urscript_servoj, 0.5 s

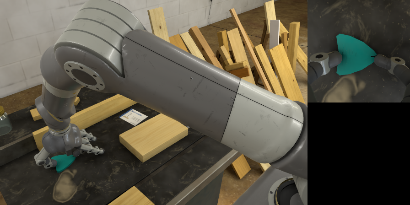R joints -40 59 -32 87 31 32 83, 723 183 15, 30 -4 -95, -16 -99 0, 55, tips 0 -41 166, 30 115 165, 0 37 165, -30 117 163. Torso joints 849. Camera 33 389 676, 62 -55 -56, -67 -74 -1
servoj([-0.7013, 1.0321, -0.5542, 1.5247, 0.5428, 0.5602, 1.4563])
rq_move(162)
set_thumb([0.000, -0.041, 0.166])
set_index([0.030, 0.115, 0.165])
set_middle([0.000, 0.037, 0.165])
set_ring([-0.030, 0.117, 0.163])
set_torso([0.849])

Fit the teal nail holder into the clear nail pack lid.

servoj([-0.7061, 1.0322, -0.5603, 1.5254, 0.5369, 0.5659, 1.4591])
rq_move(190)
set_thumb([0.000, -0.034, 0.163])
set_index([0.030, 0.107, 0.170])
set_middle([0.000, 0.026, 0.161])
set_ring([-0.030, 0.115, 0.165])
